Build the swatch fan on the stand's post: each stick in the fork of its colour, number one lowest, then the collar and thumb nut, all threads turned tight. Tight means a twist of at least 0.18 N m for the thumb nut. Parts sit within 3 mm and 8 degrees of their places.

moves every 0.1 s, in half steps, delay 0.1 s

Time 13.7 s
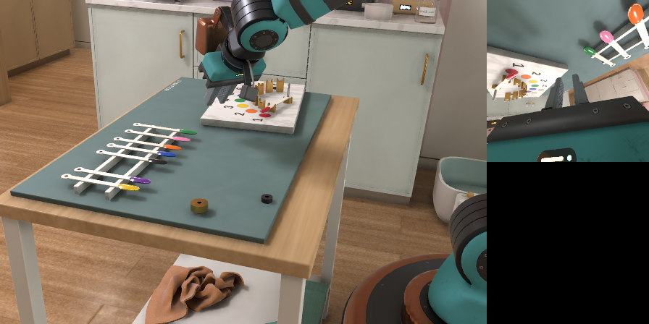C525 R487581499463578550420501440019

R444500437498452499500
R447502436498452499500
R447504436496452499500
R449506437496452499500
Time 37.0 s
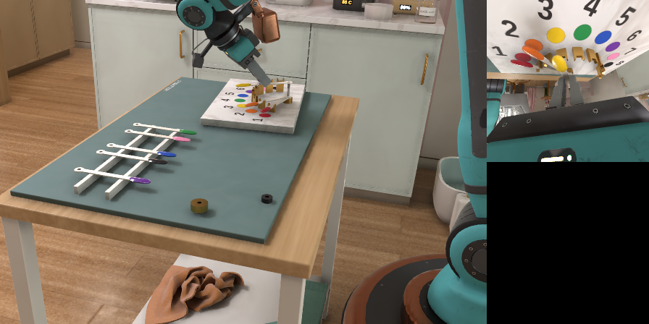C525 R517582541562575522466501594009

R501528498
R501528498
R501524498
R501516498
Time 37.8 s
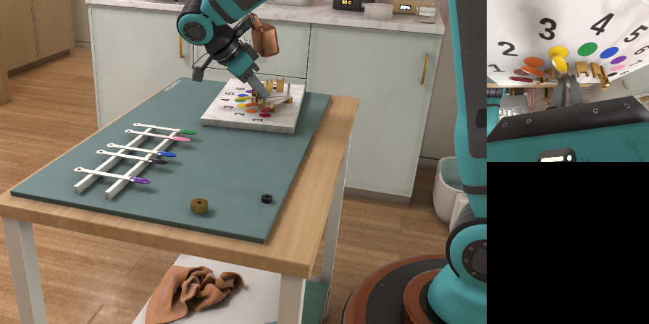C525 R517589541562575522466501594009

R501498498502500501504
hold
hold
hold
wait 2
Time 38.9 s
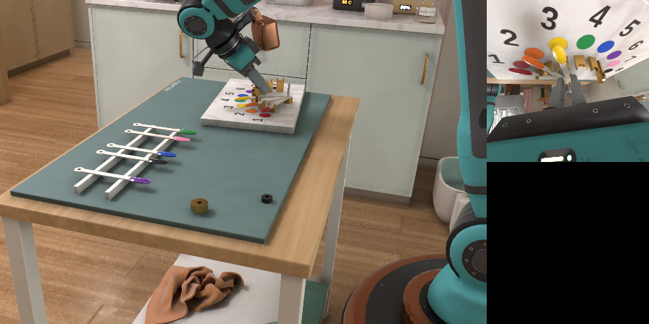C525 R517584542560575527458500591013

R484474490499452502500
R482482485500452500500
R477486481499454502500
R474490478499454502500
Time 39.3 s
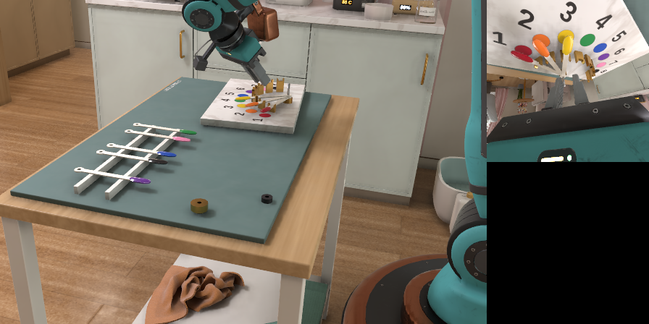C525 R514580540550576542435500576019

R473492475499454502500
R470496472499452502500
R469498469499452502500
R467500467497452501500
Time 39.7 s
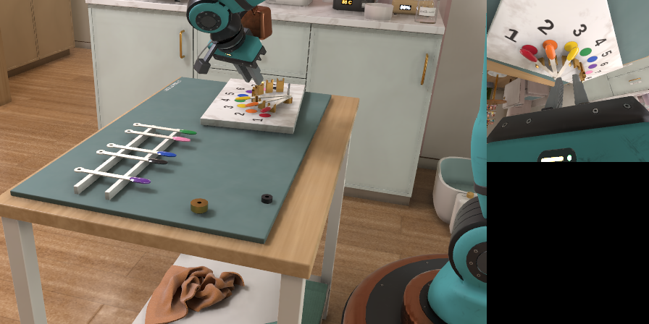C525 R509579537538576553419500558019

R467500467497454501500
R467500467497454501500
R467500469499454502500
R467500467499452502500
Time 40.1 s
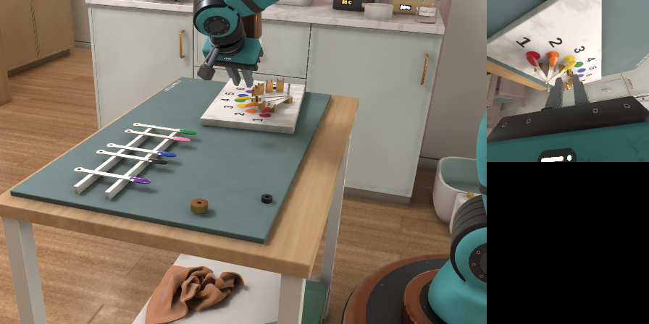C525 R503580531520577561405501530019

R467500467499452502500
R467500467499452502500
R468500465497454501500
R468500465497454501500
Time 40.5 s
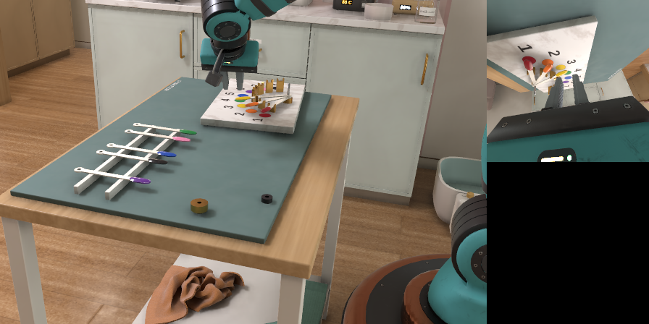C525 R497580525502577564400500502019

R468500465497454501500
R468500465499452502500
R467498462499452502500
R467500462498452499500
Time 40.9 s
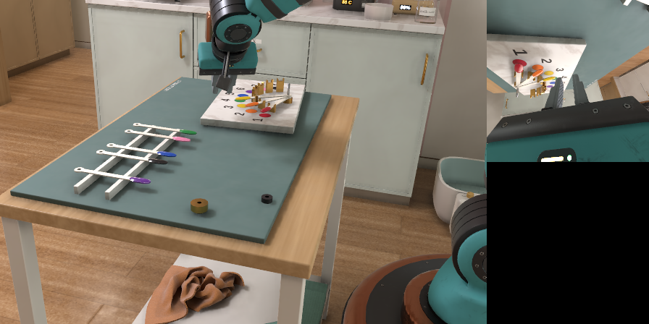C525 R491580519484578561403500475019

R467500461498454499500
R469500461498454499500
R469500461497452501500
R469500461497452501500
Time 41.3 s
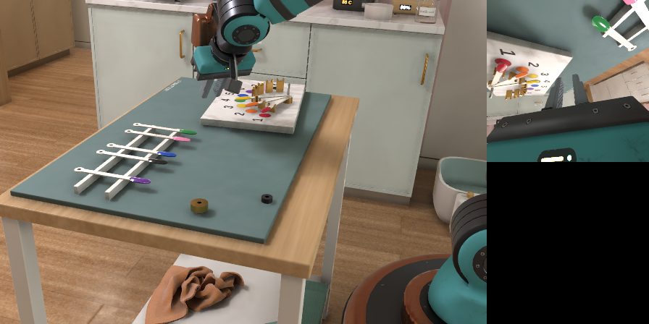C525 R486581514471578555412501452019

R469500461498452499500
R469502461498454499500
R469504461498454499500
R471508462497454501500
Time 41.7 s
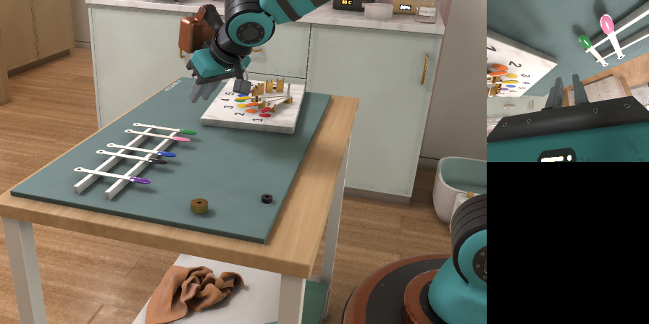C525 R479581506456579542431501427019

R472512460497452501500
R472516460498452499500
R474520461500454500500
R476522466500458500500
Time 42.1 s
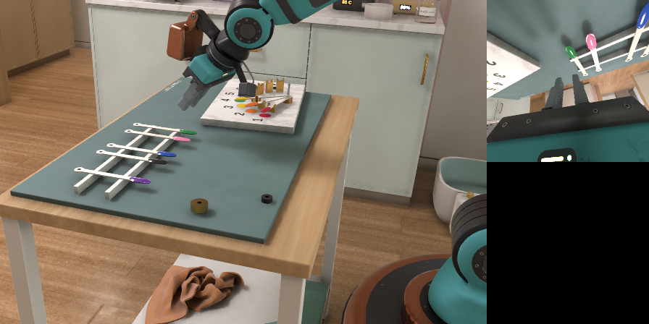C525 R474584500446580528454500411019

R482522472500464500500
R489514483
R495506490500488500500
hold
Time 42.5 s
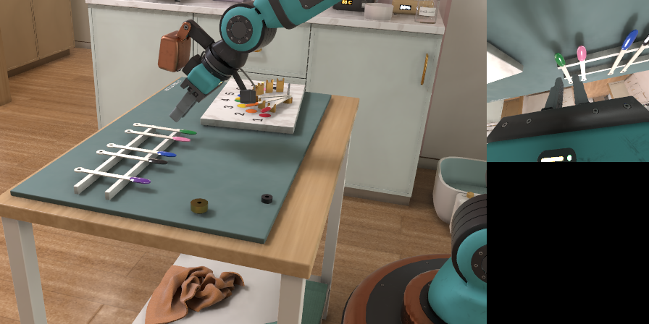C525 R471588496442580517472500404019

hold
hold
hold
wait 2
R489504507
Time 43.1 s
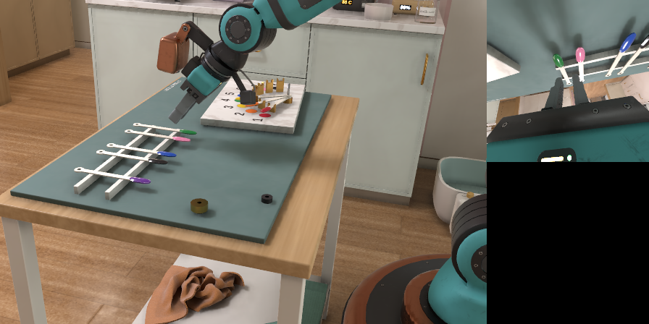C525 R471588495442580517473500404019

R476512513
R463522521
R460528524
R470528519
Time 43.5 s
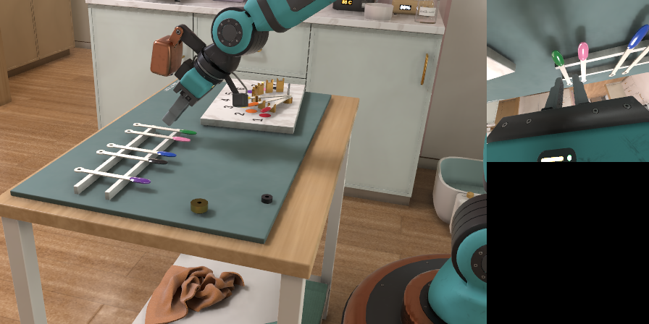C525 R465591498442580517473500404019

R483528511
R495516502500500500500
R500508500
hold
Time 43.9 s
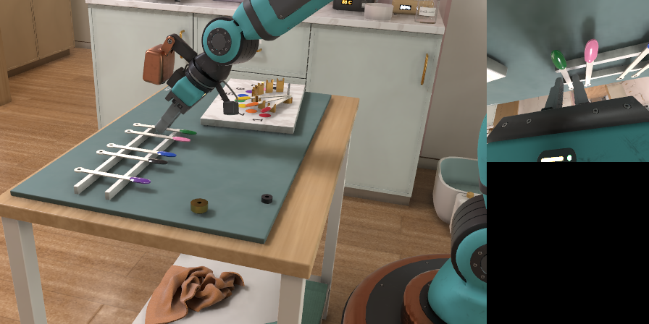C525 R463595499442580517473500404019

R503498499500500500495
hold
hold
R500498500500500500496
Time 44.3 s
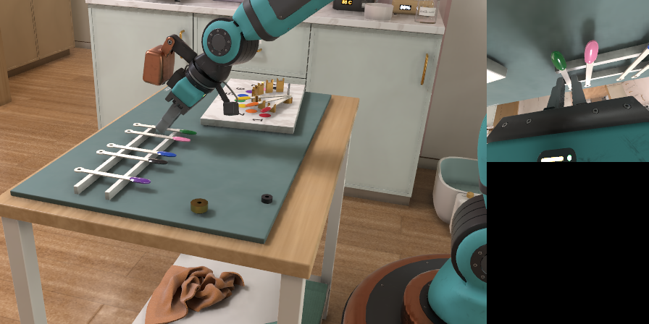C525 R463595499442580517473500404014

hold
R500498500500500500497
hold
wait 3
R504478501500506500500
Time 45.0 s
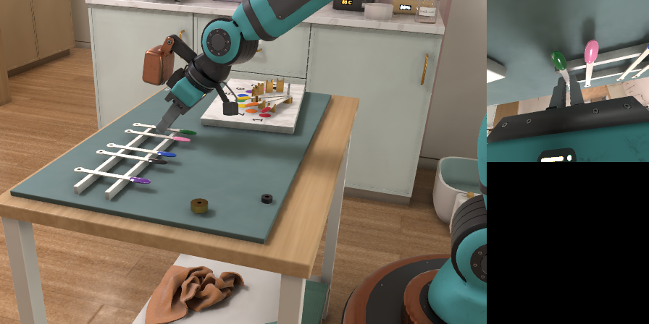C525 R463595499443580516473500404009

R505460504500514500500
R508450507500524500500
R509454510500534500500
R512462515500542500500
